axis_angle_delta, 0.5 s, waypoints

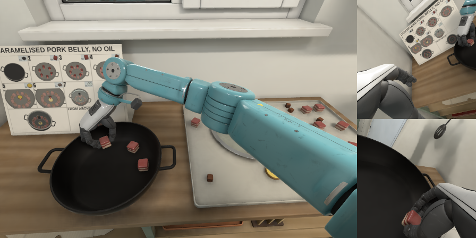R 615 29 53, 0 0 -100, -11 99 0, 23, tips 16 27 124, 21 65 125, 4 65 125. L 410 330 264, 0 0 -100, -100 0 0, 96, tips 15 12 123, 21 -106 124, 4 -106 125. Base. Head -26 42. Camera 218 -36 436, 67 -32 -66, -43 -90 0

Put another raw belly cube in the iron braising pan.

right position: 0.0 0.0 -2.7; rotation: 0.28 -0.96 0.02 0.1; gripper: 1.0; thumb: 0.0 0.1 0.0; index: 0.0 0.0 0.0
left position: 0.0 0.0 0.0
head: 0.2 0.1
